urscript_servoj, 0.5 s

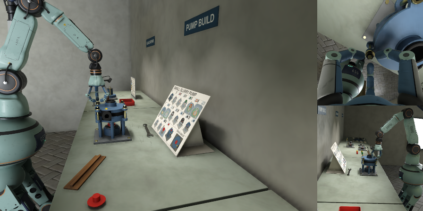R joints -5 10 122 0 43 91, 383 37 1035, 1 0 -100, 8 -100 0, 28, tips 0 -22 132, 19 11 132, -18 11 132. Torso joints 312. Base. Camera 412 -1108 1258, 27 94 -22, 96 -27 1
servoj([-0.0951, 0.1678, 2.1372, -0.0075, 0.7442, 1.5921])
rq_move(205)
set_thumb([0.000, -0.022, 0.132])
set_index([0.019, 0.011, 0.132])
set_middle([-0.018, 0.011, 0.132])
set_torso([0.312])
set_base([0.000, 0.000, 0.0000])

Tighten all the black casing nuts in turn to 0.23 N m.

servoj([0.0323, 0.2173, 1.9304, 0.0112, 0.9023, 1.2554])
set_index([0.020, 0.011, 0.133])
set_middle([-0.019, 0.012, 0.132])
